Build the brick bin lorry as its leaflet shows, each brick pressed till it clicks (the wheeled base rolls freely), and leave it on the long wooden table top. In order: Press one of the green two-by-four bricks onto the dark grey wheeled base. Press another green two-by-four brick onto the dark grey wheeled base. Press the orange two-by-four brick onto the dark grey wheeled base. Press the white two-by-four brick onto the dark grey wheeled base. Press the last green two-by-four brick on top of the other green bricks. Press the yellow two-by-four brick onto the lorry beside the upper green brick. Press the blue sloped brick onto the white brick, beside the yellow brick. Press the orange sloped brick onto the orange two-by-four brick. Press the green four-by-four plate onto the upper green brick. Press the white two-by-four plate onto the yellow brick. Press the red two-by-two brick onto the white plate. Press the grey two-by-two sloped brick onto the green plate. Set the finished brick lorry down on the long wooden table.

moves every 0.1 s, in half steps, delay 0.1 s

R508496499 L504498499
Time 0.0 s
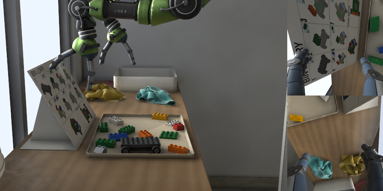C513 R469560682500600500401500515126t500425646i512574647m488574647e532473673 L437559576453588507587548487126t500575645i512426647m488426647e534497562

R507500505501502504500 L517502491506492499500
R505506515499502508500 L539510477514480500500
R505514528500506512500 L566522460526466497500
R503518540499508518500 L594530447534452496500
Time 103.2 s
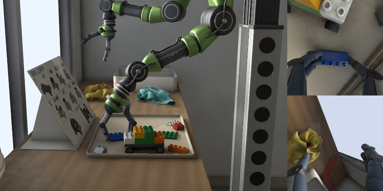C513 R434553747442581505422443526126t500425646i512574647m488574647e535504720 L477611573500600500407500462057t500536645i512462647m488462647e566511597

L502474500
L502452500
L502428500
L504412499500498500500
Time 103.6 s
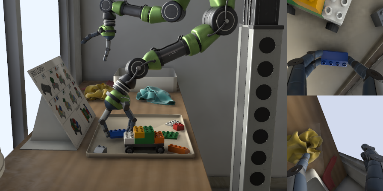C513 R434553747442581505422443526126t500425646i512574647m488574647e535504720 L477606573500600500407500462057t500536645i512462647m488462647e569511598

L504408497500484500500
L505412493500466500500
L506434489500440500500
L507460482500420500500
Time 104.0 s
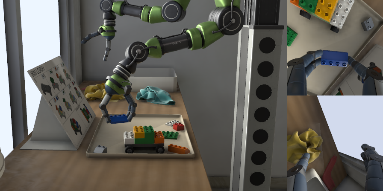C513 R434553747442581505422443526126t500425646i512574647m488574647e535504720 L478592572500600500414500449057t500536645i512462647m488462647e574511599

L509482480500404500500
L508492476500396500500
L508496476498392500500
L506496477498390500500
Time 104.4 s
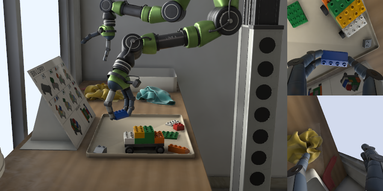C513 R434553747442581505422443526126t500425646i512574647m488574647e535504720 L479590569500600501451501413057t500536645i512462647m488462647e570511598

L508498478498388500500
L508498478498388500500
L510498478498390500500
L510498476498390500500
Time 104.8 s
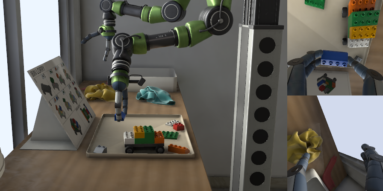C513 R434553747442581505422443526126t500425646i512574647m488574647e535504720 L480590565500600500510500400057t500536645i512462647m488462647e561511597

L510498476500390500500
L508498476500390500500
L510498478500390500500
L510498478498390502500
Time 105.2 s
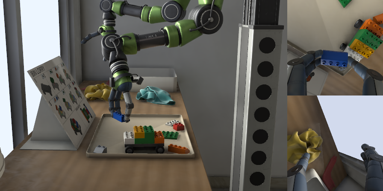C513 R434553747442581505422443526126t500425646i512574647m488574647e535504720 L481590562499600500564500423057t500536645i512462647m488462647e552510594

L511498480499390506500
L511498480499390508500
L512498477500392512500
L512498477500392514500
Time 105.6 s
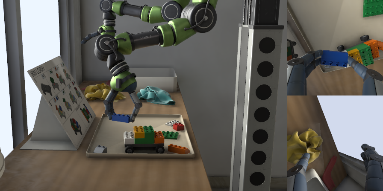C513 R434553747442581505422443526126t500425646i512574647m488574647e535504720 L483590559495600497596504473057t500536645i512462647m488462647e547509591

L512498477501392516500
L512498477503392516500
L513498479504390513500
L513500479508390509500
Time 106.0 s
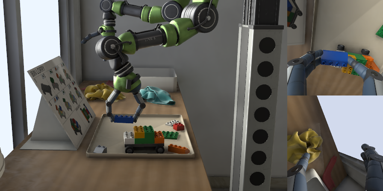C513 R434553747442581505422443526126t500425646i512574647m488574647e535504720 L484590555489599493594512531057t500536645i512462647m488462647e549509589

L510500478511390504500
L510500478514392500500
L510498478515392495500
L510498478515392493500
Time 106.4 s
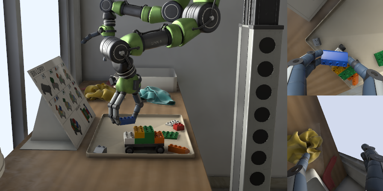C513 R434553747442581505422443526126t500425646i512574647m488574647e535504720 L485590552492600494561510579057t500536645i512462647m488462647e549509586

L510498478513392492500
L508500478511398492500
L509506482507412495500
L508510486504432497500
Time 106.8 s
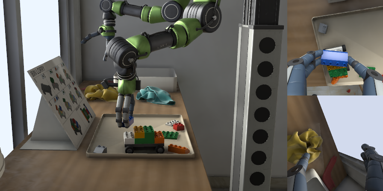C513 R434553747442581505422443526126t500425646i512574647m488574647e535504720 L487590548499600498510502600057t500536645i512462647m488462647e550508583

L507510493502456498500
hold
hold
hold
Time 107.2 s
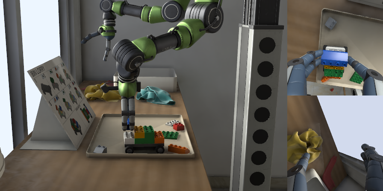C513 R434553747442581505422443526126t500425646i512574647m488574647e535504720 L487592547501600498491502600057t500536645i512462647m488462647e551509584

Lt500467489
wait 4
L502498502
hold
hold
hold
L504508501
L506518501500498500500
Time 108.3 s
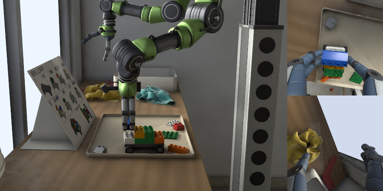C513 R434553747442581505422443526126t500425646i512574647m488574647e535504720 L487592548501600498491502600057t500536645i512462647m488462647e552509584

L507526503
L506528501
L504522501
L504516499
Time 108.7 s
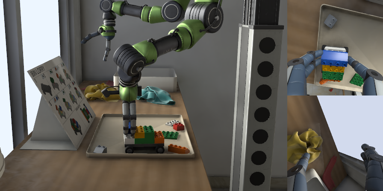C513 R434553747442581505422443526126t500425646i512574647m488574647e535504720 L488596548501600498490502599057t500536645i512462647m488462647e551509583

L502510500
L502508502
L502508502
hold
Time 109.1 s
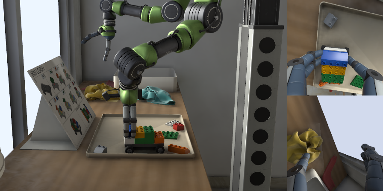C513 R434553747442581505422443526126t500425646i512574647m488574647e535504720 L488598548501600498490502599057t500536645i512462647m488462647e551508583

L502504500
hold
hold
hold
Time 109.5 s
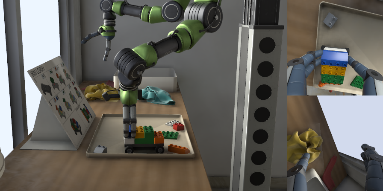C513 R434553747442581505422443526126t500425646i512574647m488574647e535504720 L488598548501600498490502599057t500536645i512462646m488462646e550508583

hold
hold
hold
L502496502
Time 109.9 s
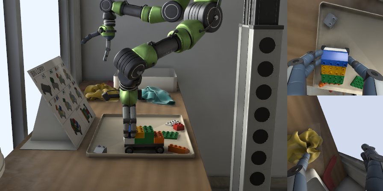C513 R434553747442581505422443526126t500425646i512574647m488574647e535504720 L488598548501600498490502599057t500536645i512462646m488462646e550508583

L502490502
L502488502501500496500
L500490500501500492500
hold
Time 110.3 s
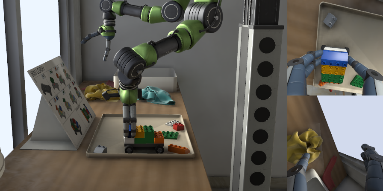C513 R434553747442581505422443526126t500425646i512574647m488574647e535504720 L488597548502600499490502599057t500536645i512462646m488462646e550508583

hold
L502502502
L502504502
L502506500
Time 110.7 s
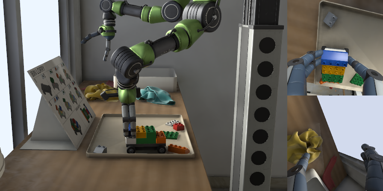C513 R434553747442581505422443526126t500425646i512574647m488574647e535504720 L488597548504600499490502599057t500536645i512462646m488462646e549508582

L502506500
L502506500
L502506500
hold
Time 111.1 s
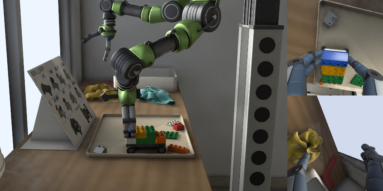C513 R434553747442581505422443526126t500425646i512574647m488574647e535504720 L488598548504600499490502599057t500536645i512462646m488462646e549508582

hold
hold
L502502502t500475494i500523495m500523495
L502500502t500491499i500508499m500508499
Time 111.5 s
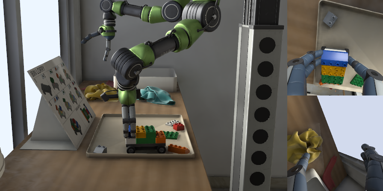C513 R434553747442581505422443526126t500425646i512574647m488574647e535504720 L488598548504600499490502599057t500536645i512462646m488462646e549508582

Lt500501500i500499500m500499500
L502500502t500502500i500498500m500498500
L500500500t500503500i500497500m500497500
L496500501t500504500i500496500m500496500
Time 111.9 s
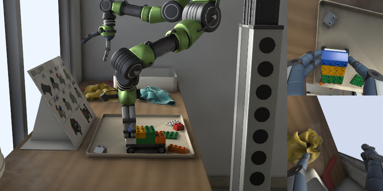C513 R434553747442581505422443526126t500425646i512574647m488574647e535504720 L488598548504600499490502599063t500539645i512459646m488459647e549508582

L496498499t500505500
Li500498500m500499500
Lt500502501
hold
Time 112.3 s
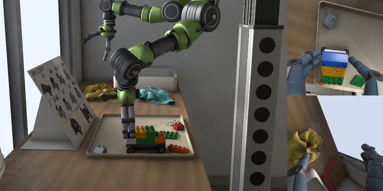C513 R434553747442581505422443526126t500425646i512574647m488574647e535504720 L487598548504600499490502599070t500544646i512457646m488457647e548508581

hold
Lt500491500i500509500m500508500
Lt500488500i500512500m500512500
Lt500489500i500512500m500512500
Lt500492498i500506499m500506499
Lt500478494i500515497m500516497
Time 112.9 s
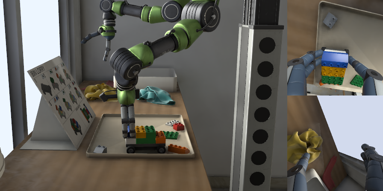C513 R434553747442581505422443526126t500425646i512574647m488574647e535504720 L487598548504600499490502599059t500539646i512462647m488462647e548508581

Lt500466489i500525494m500525494
Lt500466488i500527493m500527493
L502496502t500465488i500530492m500530492
L502492502
